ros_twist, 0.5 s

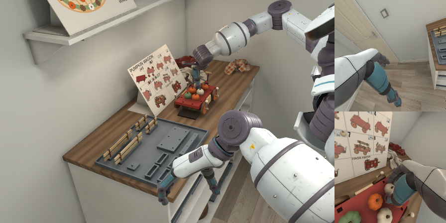R 767 -350 110, -1 -1 -100, 50 -86 1, 40, tips 21 27 153, 34 87 154, 9 88 154. L 379 538 269, 1 0 -100, -83 -56 -1, 119, tips 21 14 152, 30 -130 154, 6 -130 154. Base. Camera 120 1052 897, 44 -72 -53, -87 -49 -6

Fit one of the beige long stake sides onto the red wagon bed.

right_twist: {linear: {x: 0.006, y: 0.044, z: 0.090}, angular: {x: 0.01, y: 0.00, z: 0.04}}
right_gripper: {position: 0.026}
right_thumb: {thumb_x: 0.000, thumb_y: 0.018, thumb_z: 0.000}
right_index: {index_x: -0.001, index_y: -0.016, index_z: 0.000}
right_middle: {middle_x: 0.000, middle_y: -0.016, middle_z: 0.000}
left_twist: {linear: {x: 0.000, y: 0.000, z: 0.000}, angular: {x: 0.00, y: 0.00, z: 0.00}}
left_gripper: {position: 0.119}
left_thumb: {thumb_x: 0.000, thumb_y: 0.000, thumb_z: 0.000}
left_index: {index_x: 0.000, index_y: 0.000, index_z: 0.000}
left_middle: {middle_x: 0.000, middle_y: 0.000, middle_z: 0.000}
cmd_vel: {linear: {x: 0.000, y: 0.000}, angular: {z: 0.000}}
